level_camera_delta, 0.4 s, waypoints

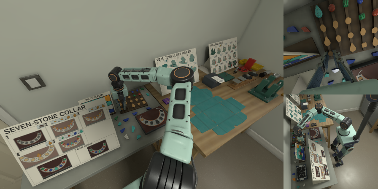R -140 661 572, 0 100 1, 92 0 38, 19. Base. Head -29 43. Camera 1558, 0 68 73, 100 0 0

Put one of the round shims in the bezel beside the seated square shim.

R506482495500498500496 B500500500
